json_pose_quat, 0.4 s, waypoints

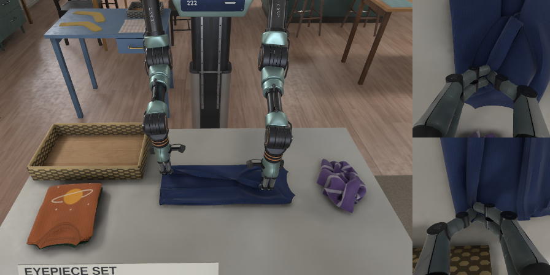R 476 -171 31, 0 9 -100, 100 0 0, 0, tips 0 -17 144, 12 -5 144, -12 -3 144. L 559 185 35, 3 -5 -100, -100 0 -3, 0, tips 0 19 143, 12 7 143, -12 6 144. Base. Camera 1240 -32 872, -75 1 -66, 1 100 0
{"right": {"position": [0.476, -0.171, 0.031], "rotation": [0.029, -0.706, -0.707, -0.032], "gripper": 0.000, "thumb": [0.000, -0.017, 0.144], "index": [0.012, -0.005, 0.144], "middle": [-0.012, -0.003, 0.144]}, "left": {"position": [0.559, 0.185, 0.035], "rotation": [0.006, 0.707, -0.706, 0.028], "gripper": 0.000, "thumb": [0.000, 0.019, 0.143], "index": [0.012, 0.007, 0.143], "middle": [-0.012, 0.006, 0.144]}, "base": [0.000, 0.000, 0.000]}

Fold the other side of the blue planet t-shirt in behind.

{"right": {"position": [0.479, -0.171, 0.032], "gripper": 0.012, "thumb": [0.000, -0.024, 0.144], "index": [0.012, 0.016, 0.147], "middle": [-0.012, 0.016, 0.146]}, "left": {"position": [0.561, 0.185, 0.036], "rotation": [0.004, 0.707, -0.706, 0.031], "gripper": 0.013, "thumb": [0.000, 0.025, 0.144], "index": [0.012, -0.014, 0.146], "middle": [-0.012, -0.016, 0.146]}}
